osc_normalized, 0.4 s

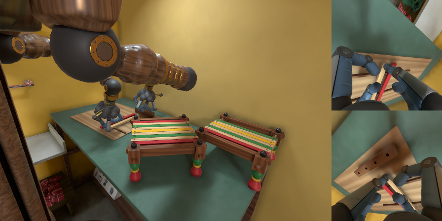R 754 169 71, 2 29 -96, -100 -9 -5, 15, tips 0 0 179, 34 0 132, 0 34 132, -34 0 132. L 433 207 67, 6 43 -90, -86 48 18, 15, tips 0 0 179, 34 0 132, 0 -34 132, -34 0 132. Base. Camera -127 -552 517, 80 47 -37, 52 -85 3

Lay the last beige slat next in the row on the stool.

[-0.008, 0.190, -0.066, 0.004, 0.003, 0.077, 0.85, 0.000, 0.000, 0.000, 0.000, 0.000, 0.000, 0.000, 0.000, 0.000, 0.000, 0.000, 0.000, -0.029, 0.082, -0.066, 0.005, -0.008, 0.083, 0.85, 0.000, 0.000, 0.000, 0.000, 0.000, 0.000, 0.000, 0.000, 0.000, 0.000, 0.000, 0.000, 0.000, 0.000, 0.000]
